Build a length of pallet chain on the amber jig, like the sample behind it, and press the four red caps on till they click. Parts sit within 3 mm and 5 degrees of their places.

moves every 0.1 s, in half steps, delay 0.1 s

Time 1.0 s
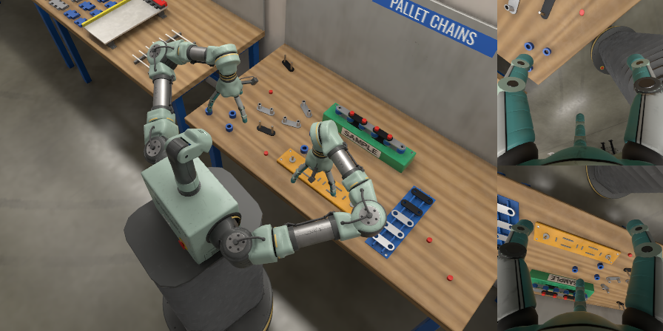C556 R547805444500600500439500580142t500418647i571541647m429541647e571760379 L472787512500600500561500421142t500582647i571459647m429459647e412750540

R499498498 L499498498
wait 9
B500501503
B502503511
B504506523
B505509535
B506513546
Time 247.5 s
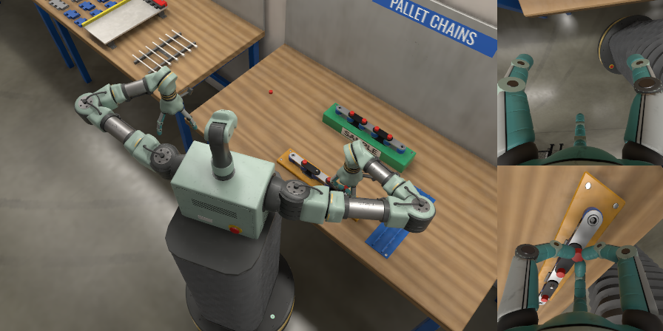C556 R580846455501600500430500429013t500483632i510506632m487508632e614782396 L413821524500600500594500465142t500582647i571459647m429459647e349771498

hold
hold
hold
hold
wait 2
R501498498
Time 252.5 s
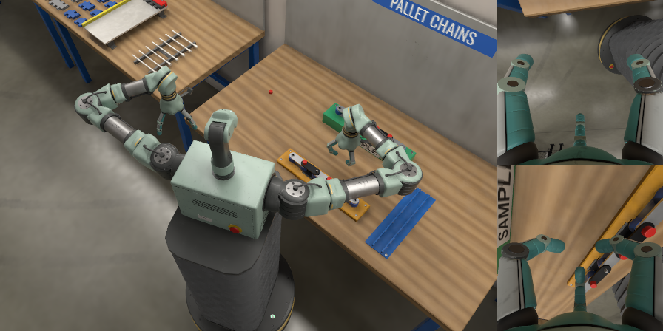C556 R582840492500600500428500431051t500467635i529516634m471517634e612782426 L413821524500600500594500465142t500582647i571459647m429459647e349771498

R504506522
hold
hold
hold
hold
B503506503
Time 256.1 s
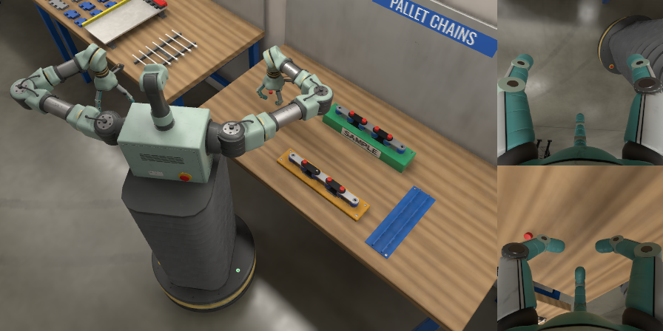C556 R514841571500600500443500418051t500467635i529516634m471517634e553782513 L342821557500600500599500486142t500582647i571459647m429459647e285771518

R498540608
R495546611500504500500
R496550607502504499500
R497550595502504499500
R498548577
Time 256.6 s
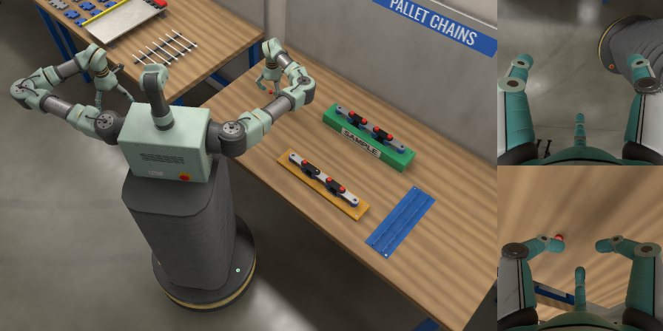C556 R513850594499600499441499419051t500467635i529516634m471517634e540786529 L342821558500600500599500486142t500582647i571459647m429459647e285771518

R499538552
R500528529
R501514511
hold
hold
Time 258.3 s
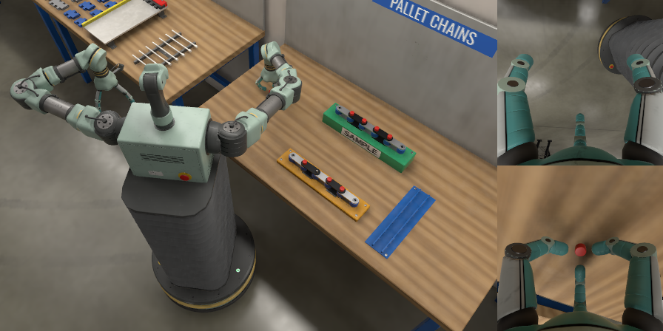C556 R512865607500600500440500420039t500472632i523513633m476513633e528794538 L342821557500600500599500486142t500582647i571459647m429459647e285771518

Rt500505500i495497500m505498500
Rt500504500m504498500
R501496498t500503500i496497500m504497500
Rt500503500i495497500m504497500
Rt500504500m504497500
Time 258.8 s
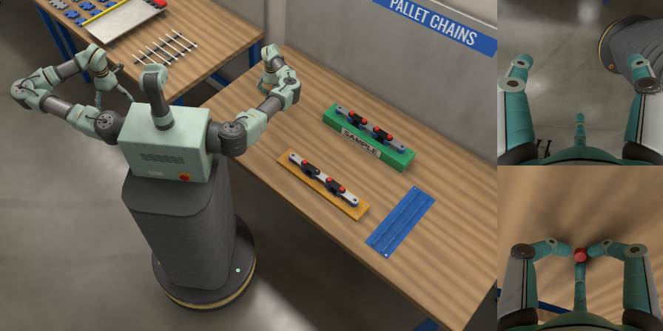C556 R512867606500600500440500420027t500477633i518510633m482511633e527796538 L342821557500600500599500486142t500582647i571459647m429459647e285771518

Rt500504500i495498500m505498500
R501496496t500504500i495498500m505498500
R501486496t500504500i495497500m505498500
R503474490t500502498i496497497m504497497
R511462468t500508494i489493490m511493490
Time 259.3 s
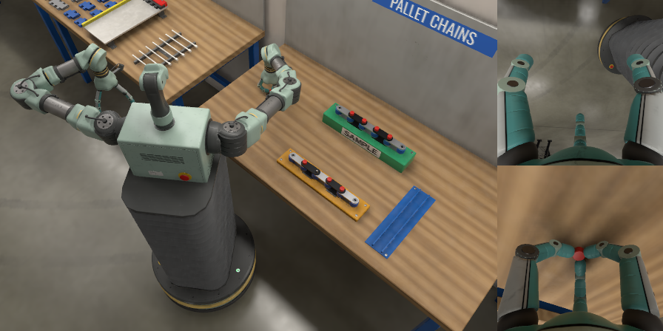C556 R512867606500600500440500420015t500482633i512507634m487508634e527795538 L342821557500600500599500486142t500582647i571459647m429459647e285771518

R520456439500502500500t500513490i482490483m518489483
R531456407t500515490i481489483m519489483
R537460388499504502500i482489483m519490483
R542464379499504502500
R540470376499504502500t500514490
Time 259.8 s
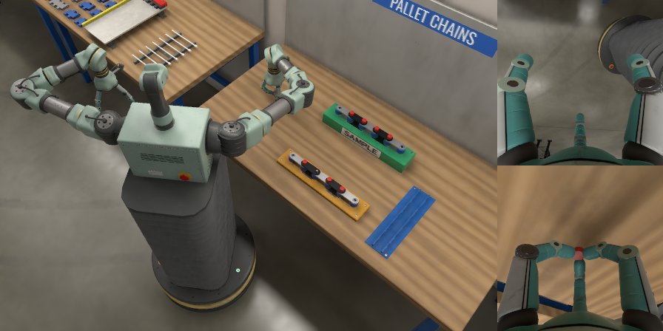C556 R516859596500600501440501420013t500483632i511507632m488506632e541791527 L342821557500600500599500486142t500582647i571459647m429459647e285771518

R540472376500504500500
R541476374
R541476374498504501500
R542478373498504501500
R539480374498504501500
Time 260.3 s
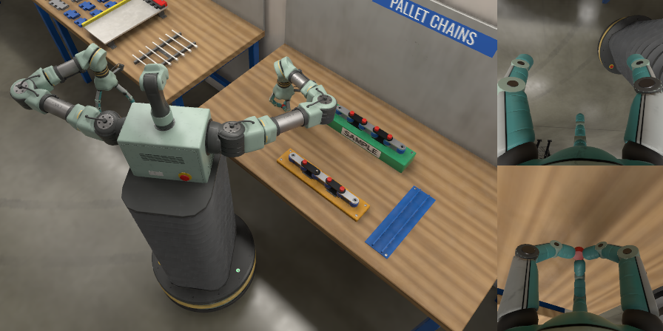C556 R525853569500600501437501422013t500483632i511507632m488506632e558787503 L342821557500600500599500486142t500582647i571459647m429459647e285771518

R539482374498504499500
R539482374
R541482374500504500500
R541484374
R541486374499504502500
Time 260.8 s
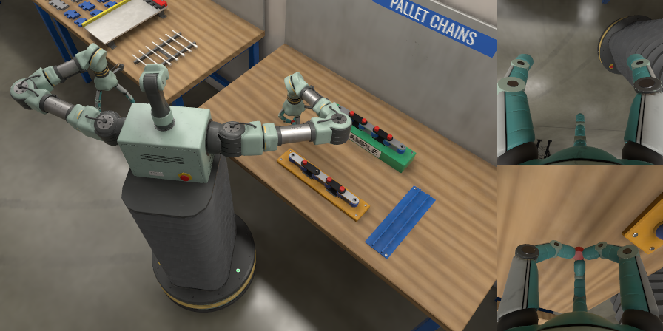C556 R535849539500600501435501424013t500483632i511507632m488506632e566782476 L343821557500600500599500486142t500582647i571459647m429459647e285771518

R541486374498504501500
R541486374
R539488374498504499500
R540490372e464464367
R540492372500504500500e453466368
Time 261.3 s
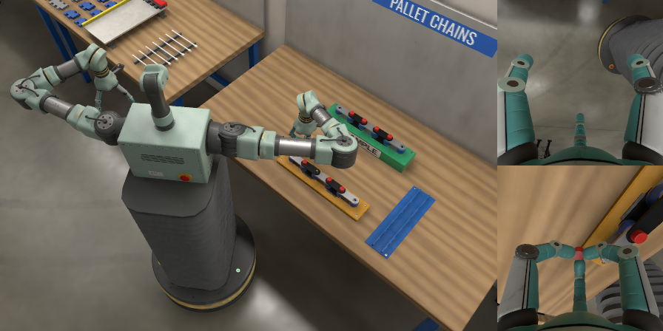C556 R543846515500600500433500426013t500483632i511507632m488506632e565774446 L343821557500600500599500486142t500582647i571459647m429459647e285771518

R540494376500504500500
R536498385
R532504397498504499500
R522508423
R516510453
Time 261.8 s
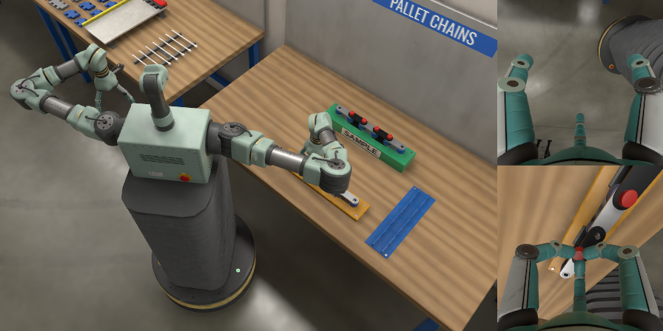C556 R553846486500600500431500428013t500483632i511507632m488506632e553766419 L343820557500600500599500486142t500582647i571459647m429459647e285771518

R507508477i483488483m520490482
hold
hold
hold
hold
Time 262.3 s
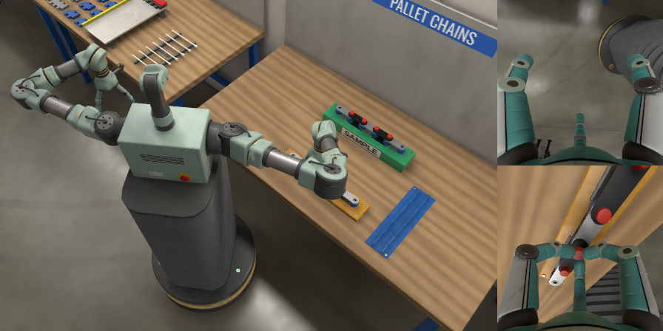C556 R555848480500600500430500428013t500483632i511507632m488506632e550765414 L343821557500600500599500486142t500582647i571459647m429459647e285771519

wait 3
R496502499502500501500
R494506498
R494508498
R498508499
R499508498
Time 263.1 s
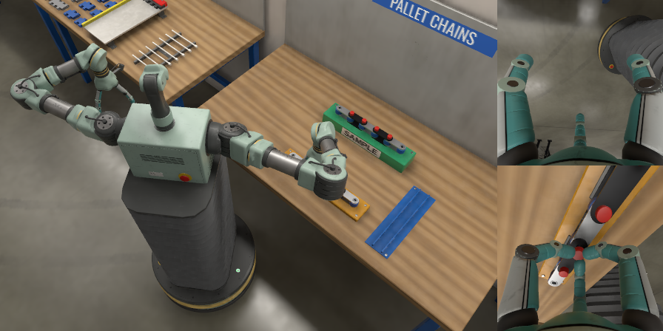C556 R554849480500600500430500429013t500483632i511507632m488506632e550765414 L343821557500600500599500486142t500582647i571459647m429459647e285771519

R501510498
R499512498e503512503
R498516499
R498516499
R498518499
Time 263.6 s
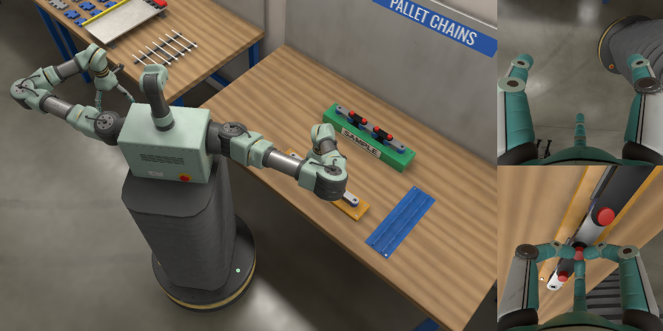C556 R554851480500600501430500429013t500483631i511507632m488507632e551767414 L343820557500600500599500486142t500582647i571459647m429459647e285771519

Rt500513492i483487484m520490483
Ri481489484m519489484
R498510499
R498504499
R498498499
R498496499
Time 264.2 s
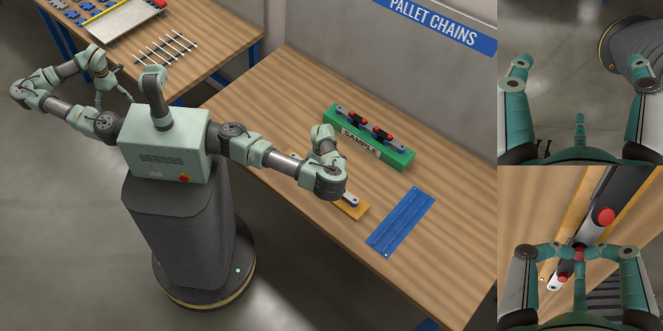C556 R554851480500600501430501429013t500483631i511507632m488507632e551767414 L342821557500600500599500486142t500582647i571459647m429459647e285771519

R498494499
hold
hold
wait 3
Rt500507496i490494492m511494492
R498494499t500500499i499500500m501500500
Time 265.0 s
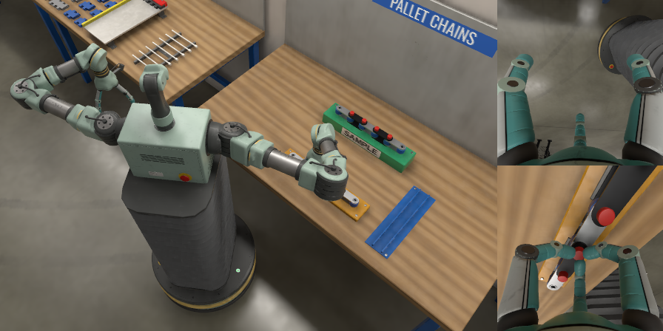C556 R554851480500600500430500428013t500484631i511507632m488507632e551766414 L343820557500600500599500486142t500582647i571459647m429459647e285771518

Rt500498500i501501500m499501500
Rt500497500i503501500m497501500
Rt500496500i504502500m496502500
R499496498t500492501i509505500m492505500
R499486498t500486503i515509501m486509501
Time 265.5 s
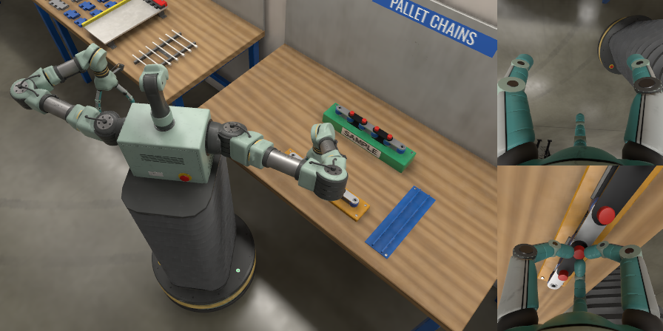C556 R554850480500600501430500428018t500481631i513508633m486508633e551766414 L343821557500600500599500486142t500582647i571459647m429459647e285771518

R500468500500496500500t500484509i521512511m480512511
R503440511500486500500t500476514i518510512m481511512
R508416523500474500500t500483512e503478511
R512398537500466500500i509505505m491505505e509476519
R515394542500460500500t500497502e514476531
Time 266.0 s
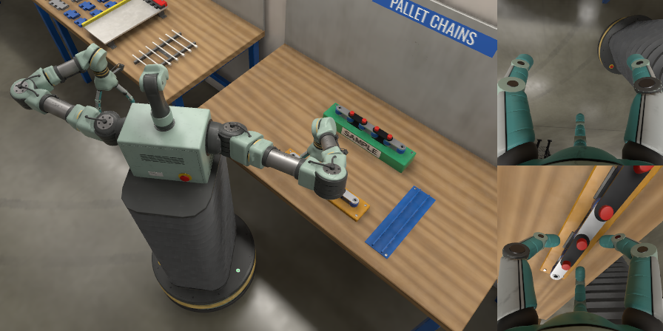C556 R555842482500600500435500424071t500454645i536521644m464521644e550763414 L343821557500600500599500486142t500582647i571459647m429459647e285771518

R516394546500456500500e517474534
R514400544500456500500t500500499
R513410541500458500500
R511424534500464500500
R509448528500472500500
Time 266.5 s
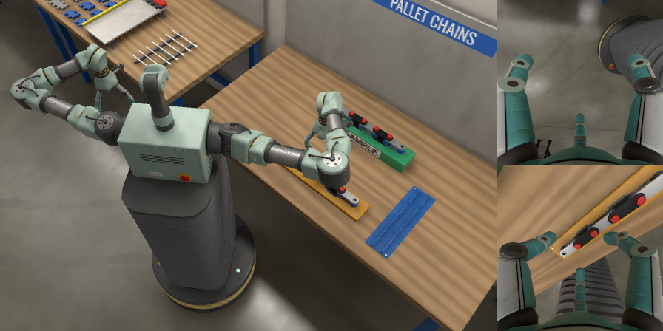C556 R558820492500600500462500407080t500452647i541524646m459524646e553758421 L343821557500600500599500486142t500582647i571459647m429459647e285771519

R506470516500482500500
R502488509
hold
hold
hold
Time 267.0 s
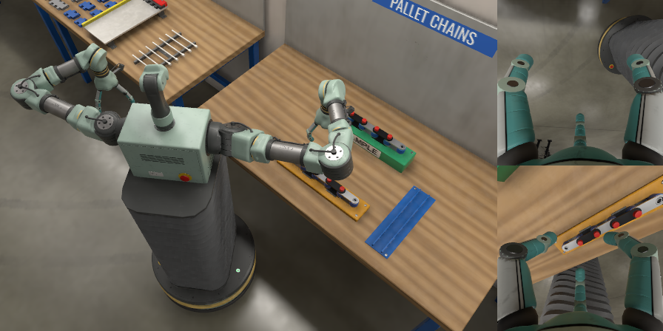C556 R559813496500600500475500403080t500452647i541524646m459524646e555756426 L343821557500600500599500486142t500582647i571459647m429459647e285771518

hold
hold
hold
hold
hold
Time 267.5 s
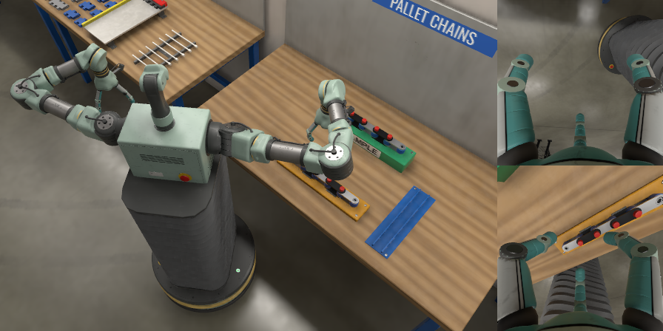C556 R559813496500600500475500403080t500452647i541524646m459524646e555756426 L343821557500600500599500486142t500582647i571459647m429459647e285771518

hold
hold
hold
hold
hold
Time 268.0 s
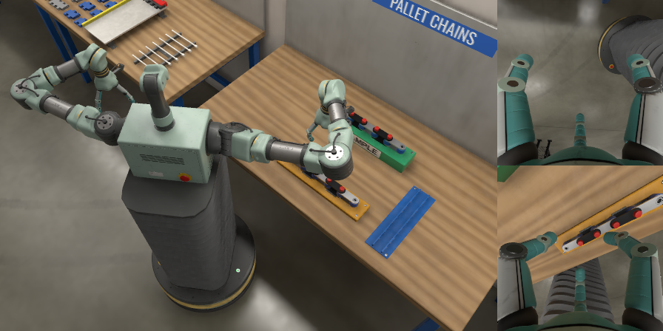C556 R559813496500600500475500403080t500452647i541524646m459524646e555756426 L343821557500600500599500486142t500582647i571459647m429459647e285771518

done
